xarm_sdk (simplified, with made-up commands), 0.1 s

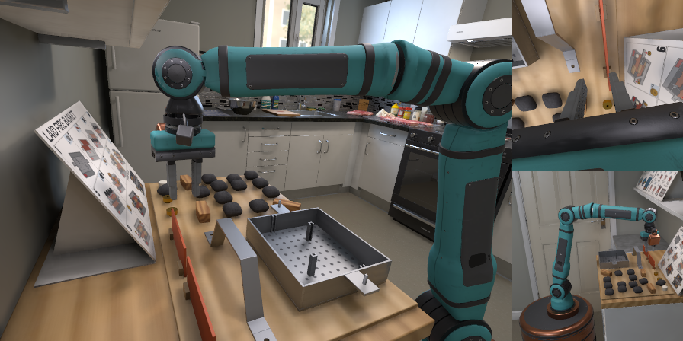R 740 -94 132, 0 0 -100, 95 30 0, 34. Camera 716 420 355, -22 -92 -32, -98 20 7
arm.set_servo_cartesian([739.5, -94.2, 132.1, -179.8, 0.1, 107.4])
arm.set_gripper_position(261)

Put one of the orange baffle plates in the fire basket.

arm.set_servo_cartesian([756.2, -77.8, 120.6, -180.2, 0.0, 103.0])
